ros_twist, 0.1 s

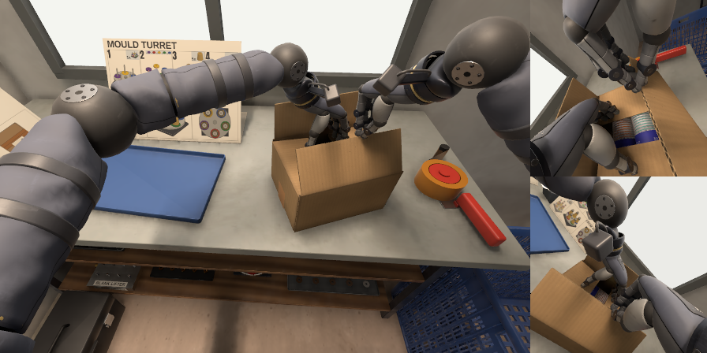R 547 -162 1003, 9 3 -100, 92 38 10, 0, tips 15 42 123, 21 51 125, 5 48 122, -12 49 122, -27 51 109. L 604 -110 918, -11 -5 -99, -55 83 2, 90, tips 15 5 125, 21 -99 125, 4 -99 126, -13 -100 121, -28 -100 105. Base. Head 4 46. Camera 129 6 1292, 70 4 -72, 6 -100 0

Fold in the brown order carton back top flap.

right_twist: {linear: {x: 0.035, y: 0.016, z: -0.028}, angular: {x: 0.12, y: -0.39, z: 0.00}}
right_gripper: {position: 0.000}
right_thumb: {thumb_x: 0.000, thumb_y: 0.000, thumb_z: 0.000}
right_index: {index_x: 0.000, index_y: 0.000, index_z: 0.000}
right_middle: {middle_x: 0.001, middle_y: -0.010, middle_z: -0.003}
right_ring: {ring_x: 0.000, ring_y: -0.022, ring_z: -0.001}
right_little: {little_x: -0.003, little_y: -0.018, little_z: 0.000}
left_twist: {linear: {x: 0.000, y: 0.000, z: 0.000}, angular: {x: 0.00, y: 0.00, z: 0.00}}
left_gripper: {position: 0.087}
left_thumb: {thumb_x: 0.000, thumb_y: 0.000, thumb_z: 0.000}
left_index: {index_x: 0.000, index_y: 0.000, index_z: 0.000}
left_middle: {middle_x: 0.000, middle_y: 0.000, middle_z: 0.000}
left_ring: {ring_x: 0.000, ring_y: 0.000, ring_z: 0.000}
left_little: {little_x: 0.000, little_y: 0.000, little_z: 0.000}
cmd_vel: {linear: {x: 0.000, y: 0.000}, angular: {z: 0.00}}
head: {pan: 0.00, tilt: 0.00}
